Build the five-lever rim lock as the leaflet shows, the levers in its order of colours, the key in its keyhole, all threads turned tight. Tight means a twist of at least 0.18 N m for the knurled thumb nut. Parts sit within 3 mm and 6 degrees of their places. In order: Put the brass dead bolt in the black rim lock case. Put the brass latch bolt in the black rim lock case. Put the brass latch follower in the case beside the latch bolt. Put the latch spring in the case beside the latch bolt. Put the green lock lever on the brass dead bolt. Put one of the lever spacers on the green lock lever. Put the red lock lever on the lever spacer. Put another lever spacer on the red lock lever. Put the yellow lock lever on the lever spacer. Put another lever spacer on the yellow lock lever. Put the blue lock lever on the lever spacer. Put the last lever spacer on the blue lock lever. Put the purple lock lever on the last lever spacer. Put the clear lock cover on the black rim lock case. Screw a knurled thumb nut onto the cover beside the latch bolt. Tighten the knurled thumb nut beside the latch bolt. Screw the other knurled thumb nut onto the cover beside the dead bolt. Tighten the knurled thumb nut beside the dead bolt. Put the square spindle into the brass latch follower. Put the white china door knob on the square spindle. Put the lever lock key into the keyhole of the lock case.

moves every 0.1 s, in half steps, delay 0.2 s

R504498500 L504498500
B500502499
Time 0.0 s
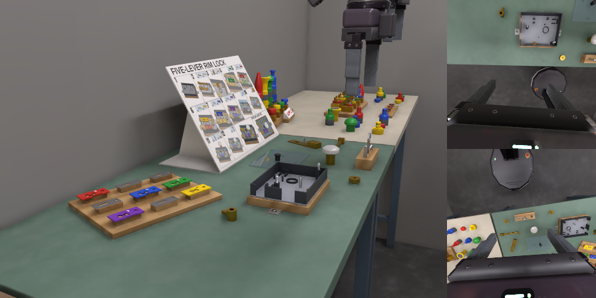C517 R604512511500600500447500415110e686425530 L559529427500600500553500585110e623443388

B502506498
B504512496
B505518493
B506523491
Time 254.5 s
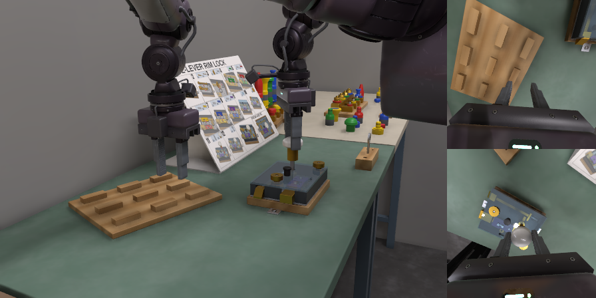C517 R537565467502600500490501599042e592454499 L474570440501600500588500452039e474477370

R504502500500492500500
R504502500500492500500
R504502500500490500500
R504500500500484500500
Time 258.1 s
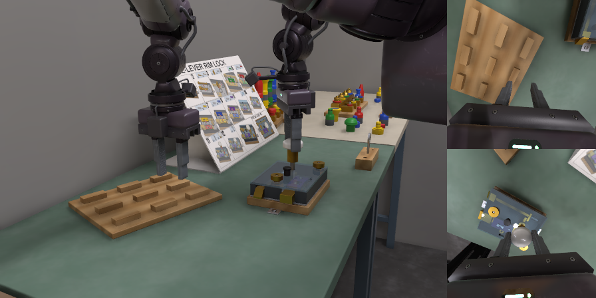C517 R537566467502600500491500600042e591456500 L474570440501600500588500452039e474477370

R506520501
R506520501
R506518501
R506520501
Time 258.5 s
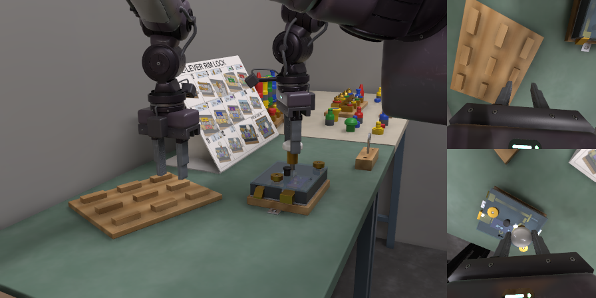C517 R537567468502600500491501600042e591456500 L474571440501600500588500452039e474477370

R507520499
R507518499
R507520499
hold
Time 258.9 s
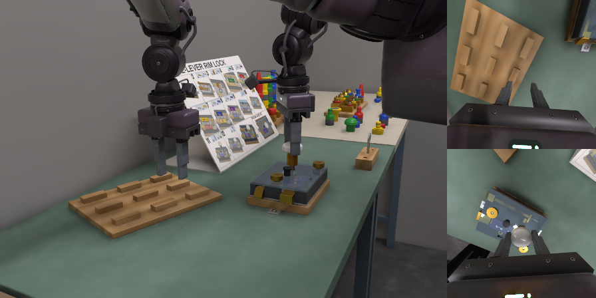C517 R537568468501600500491500600042e590457500 L474571440501600500588500452039e474477370

R507518499
R507518499
R507518499
R506518501
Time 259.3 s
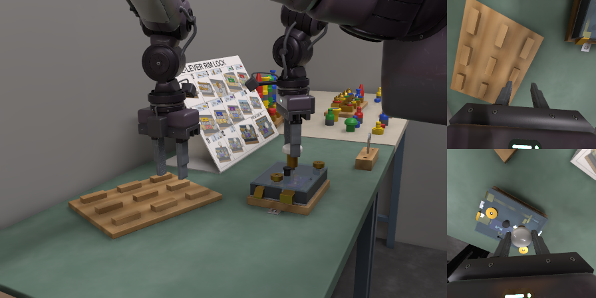C517 R537569468501600500491500600042e590457500 L474570440501600500588500452039e474477370

R506518501
R507518499
R507518499
R506518501
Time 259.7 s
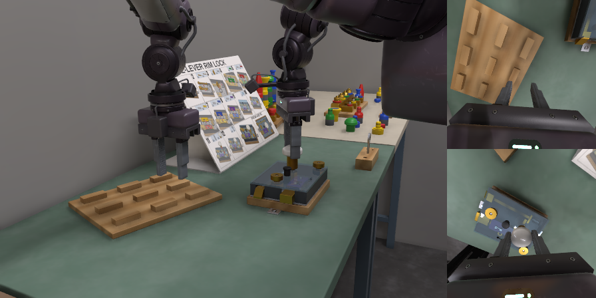C517 R537570468501600500491500600042e590458500 L474570440501600500588500452039e474477370

R506520501
hold
hold
R504500500
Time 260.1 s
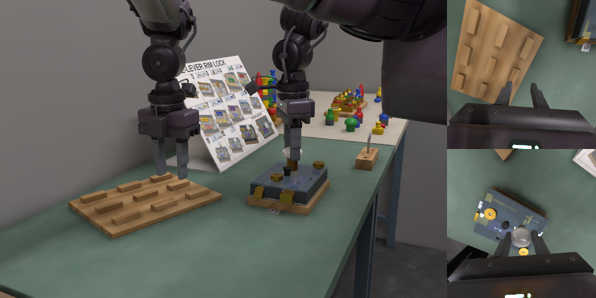C517 R537571468501600500491500600042e589459500 L474570440501600500588500452039e474477370

R506502501500500500510
R504502500500500500506
hold
hold
hold
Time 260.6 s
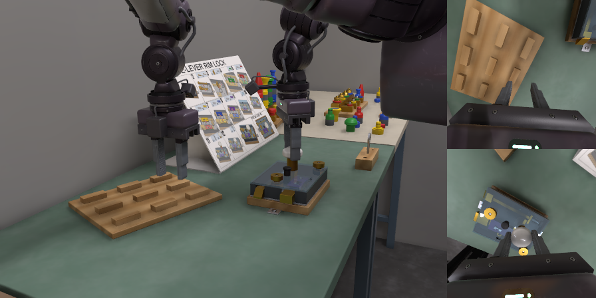C517 R537571468502600500491501600042e590459500 L474571440501600500588499452039e474477370

hold
R504496500
R504480500
R504464500500502500500
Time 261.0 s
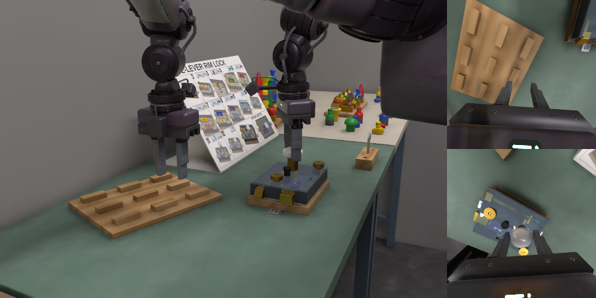C517 R537571468502600500491500600048e589459500 L474570440501600500588500452039e474477370

R514464507500508500500
R527470518500516500500
R544478532500532500500
R557486543500546500471
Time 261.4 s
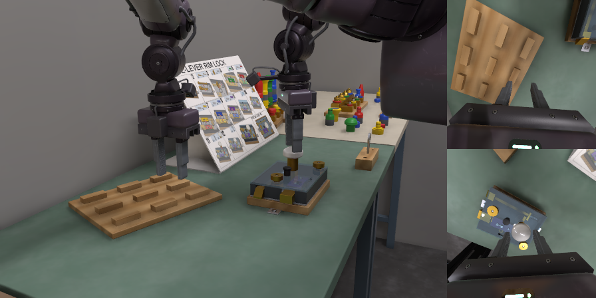C517 R539565468502600500494500600048e593456501 L474570440501600500588500452039e474477370

R561492547500556500500
R562494545500560500500e566504534
R560496542502564501500e566504529
R556496540502564501500e565508527
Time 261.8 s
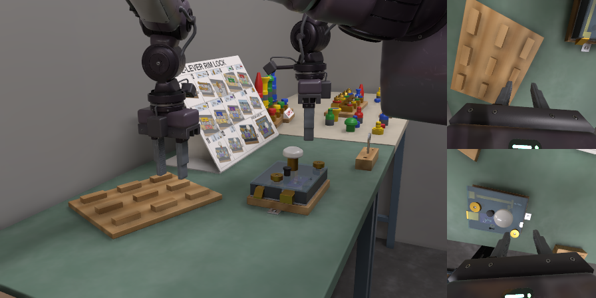C517 R549562477501600499526501596043e606455509 L474570440501600500588500452039e474477370

R556498540500566500500e564512524
R556500540500566500500
R554500539500566500500
R553500541501566498500
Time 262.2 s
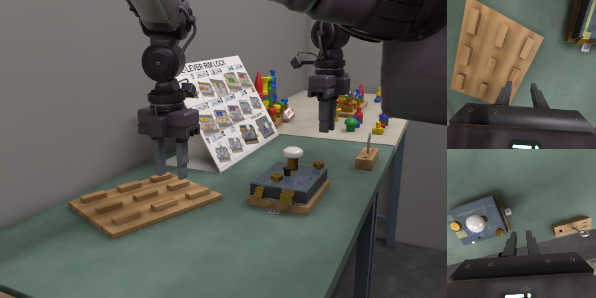C517 R562561486500600499569501572019e621456515 L474570440501600500588500452039e474477370

R553500541501566498500
R556500540502566501500e570516504
R558502541502566501500e570516500
R560504542501564498500
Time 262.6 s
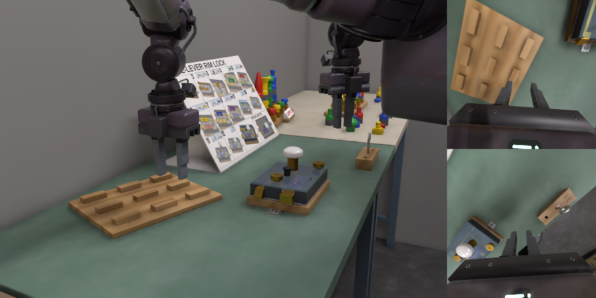C517 R573561495500600499596500529019e637461518 L474570440501600500588500452039e474477370

R559504546501560498500
R559506546500556500500
R556510540500546500500
R548512534501534498500
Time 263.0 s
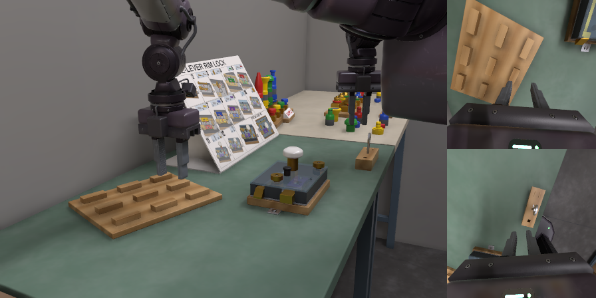C517 R586562505500600500598500480019e654465518 L474570440501600500588500452039e474477370

R530516520501520498500
R513520509503510499500
R504514502
R501504498500500500500e493494501
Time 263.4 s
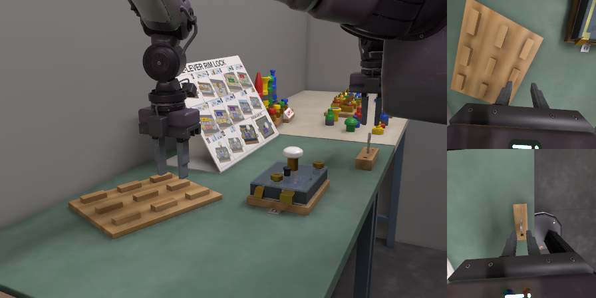C517 R596565513500600499589500454019e665472516 L474570440501600500588500452039e474477370

hold
hold
R499508497
R496520495502498501500e488512510
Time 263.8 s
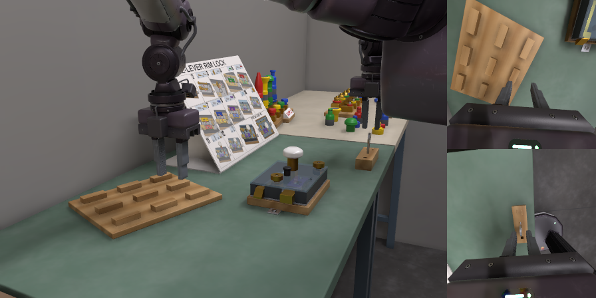C517 R596567513500600500588500453019e665472516 L474571440501600500588500452039e474477370

R497530496e492522512
R501532498e493522510
R500526500
R501518498
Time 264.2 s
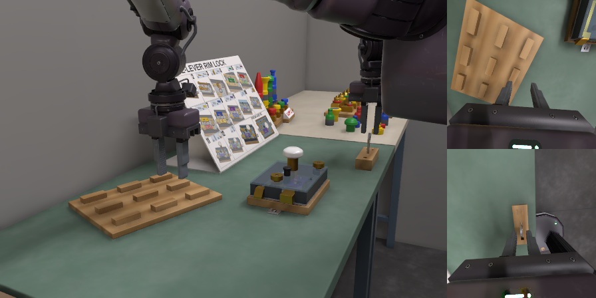C517 R595571512500600500589500454019e664474517 L474570440501600500588500452039e474477370

hold
R503502499
R503500499500500500480
hold
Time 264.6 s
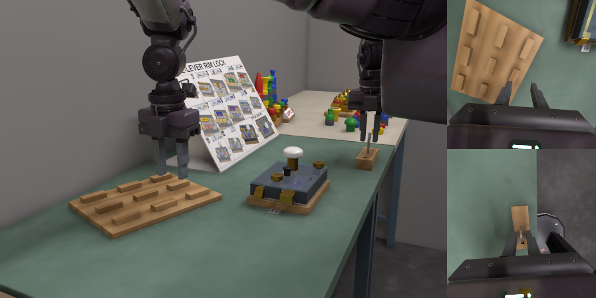C517 R595576512500600500589500454019e663476518 L474570440501600500588500452039e474477370

hold
hold
hold
hold
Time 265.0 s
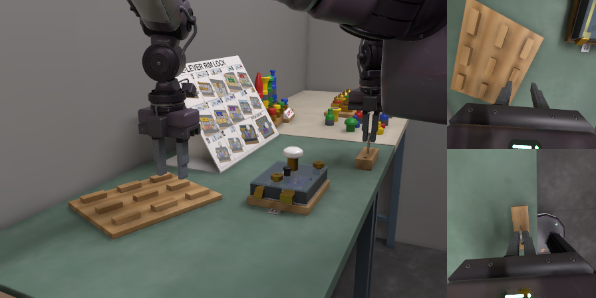C517 R595576513500600500589500454004e663477518 L474570440501600500588500452039e474477370

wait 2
R501484498
R501468498
R501462498
R500460496
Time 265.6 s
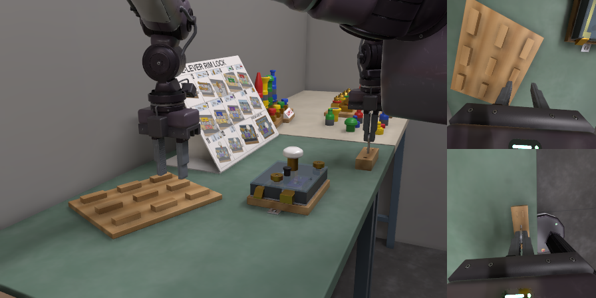C517 R595575513500600500589500454004e663476518 L474570440501600500588500452039e474477370

R489460483
R473462466
R453468442
R436474420503500499500
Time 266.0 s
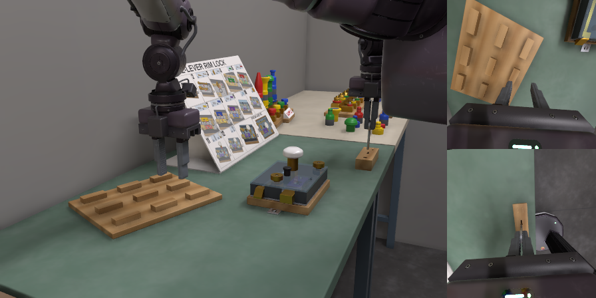C517 R594566511500600500589501454004e664474517 L474570440501600500588500452039e474477370

R426480408
R423484404501500498500e370462503
R423488404501502498500e367466492
R423490404e365478478
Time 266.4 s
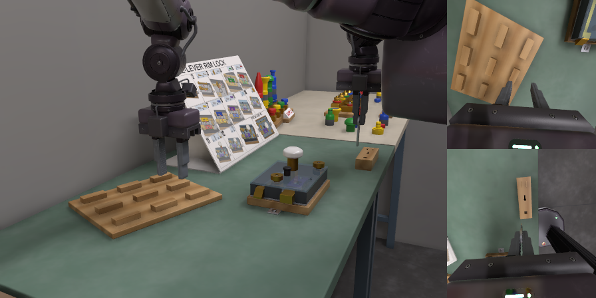C517 R581560496501600502589500454004e645466520 L474570440501600500588500452039e474477370

R424494403502500501500e368488468
R425496405502500501500e373494455
R426498408502500501500
R430502413502500501500e394492435
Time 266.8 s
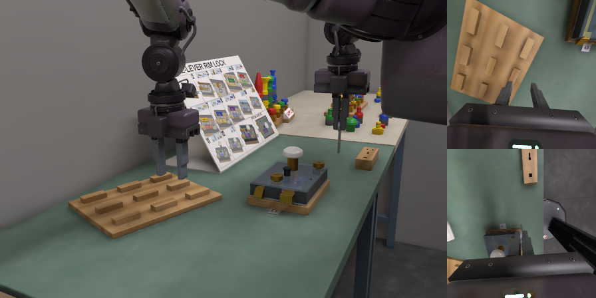C517 R563558474502600504588500453004e614461515 L474571440501600500588500452039e474477370

R442506425e417484433
R458510442500500500500e440494447
R478516468e464508473
R494522490
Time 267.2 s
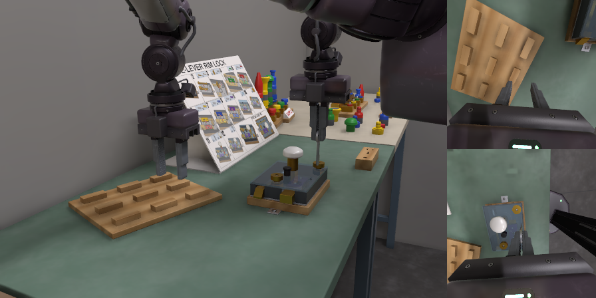C517 R547559455503600505588500453004e591458502 L474571440501600500588500452039e474477370

R500514500
hold
hold
hold
